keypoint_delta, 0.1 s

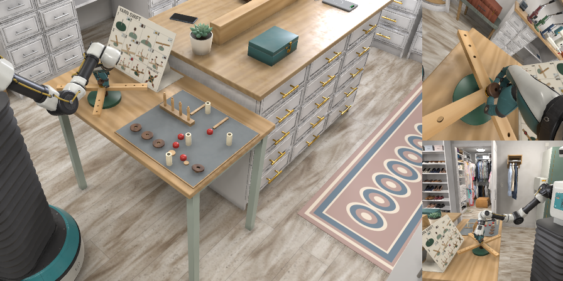R -487 1205 1651, 0 100 -1, -66 1 75, 19, tips 17 23 106, 17 70 107, 6 44 69, -10 40 61, -21 40 55. Base. Camera 2088, 1 69 73, 100 -2 0

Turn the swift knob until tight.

R500500500480500506519499495t501508498i501490497m500500497r500500497l500500498 B500500500
